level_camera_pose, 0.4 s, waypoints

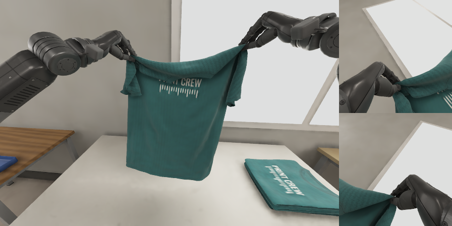R 251 -41 454, -30 47 83, -16 -88 44, 0, tips 16 38 125, 22 50 126, 4 49 125, -12 47 122, -28 49 109. L -139 -7 490, 45 47 76, -23 88 -41, 0, tips 15 -38 125, 21 -52 126, 4 -54 126, -13 -47 122, -28 -49 109. Base. Head 5 24. Camera 1458, 0 42 91, 100 0 0
R563490364470547583484412544000t500500500i500500500m500500500r500500500l500500500 L465498373545547576477588459000t500500500i500500500m500500500r500500500l500500500 B500500500 E500500

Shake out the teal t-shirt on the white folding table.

R563489363470547583484412544000t504537482i497478490m501491495l500501500 L465498372545547576477588459000t504462481i498523490m500511494 E500501
